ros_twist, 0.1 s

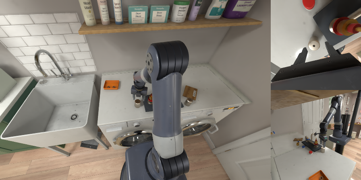R 479 34 93, 0 0 -100, -34 -94 0, 64. Camera 19 141 722, 66 -11 -75, -17 -99 0

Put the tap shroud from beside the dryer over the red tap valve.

twist: {linear: {x: -0.003, y: 0.024, z: -0.031}, angular: {x: -0.01, y: 0.01, z: 0.79}}
gripper: {position: 0.064}
